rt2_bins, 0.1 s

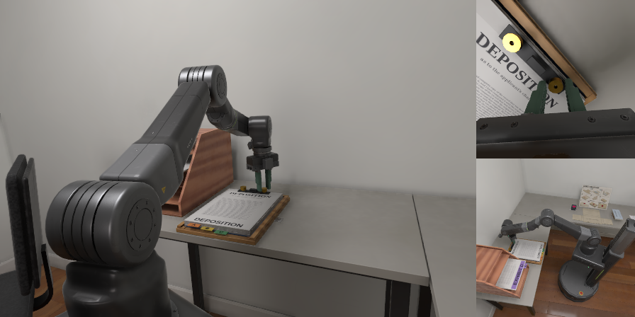R 747 247 838, 0 0 -100, 94 -33 0, 28. Base. Camera -119 -429 1209, 72 66 -23, 66 -74 -6

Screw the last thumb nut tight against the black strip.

0 128 128 128 128 128 170 190 128 128 128
